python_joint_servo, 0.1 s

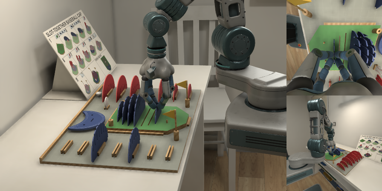R joints 31 -68 -1 137 0 43 71, 408 76 835, 1 2 -100, 83 -55 0, 13, tips 0 -16 157, 16 0 158, 0 16 157, -16 0 157. Torso joints 503. Base. Camera -162 1407 1426, 39 -84 -36, -91 -41 -5
arm.servo_j([0.532, -1.187, -0.018, 2.393, -0.008, 0.749, 1.245])
arm.gripper.move(0.013)
arm.move_thumb(0.000, -0.016, 0.157)
arm.move_index(0.016, 0.000, 0.158)
arm.move_middle(0.000, 0.016, 0.157)
arm.move_ring(-0.016, 0.000, 0.157)
torso.move(0.503)
base.move(0.000, 0.000, 0.000)

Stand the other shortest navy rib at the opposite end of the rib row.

arm.gripper.move(0.019)
arm.move_thumb(0.000, -0.019, 0.158)
arm.move_index(0.019, 0.000, 0.158)
arm.move_middle(0.000, 0.019, 0.157)
arm.move_ring(-0.018, 0.000, 0.157)
